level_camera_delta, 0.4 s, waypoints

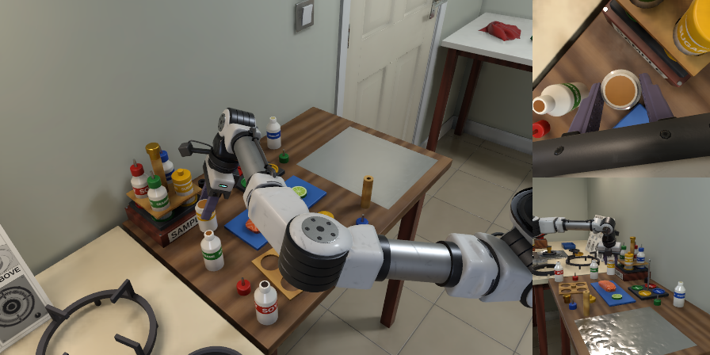R -176 640 716, -42 90 -11, -23 1 97, 43. Base. Camera 735, -3 62 79, 100 5 0

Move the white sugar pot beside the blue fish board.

R500531500500500500511
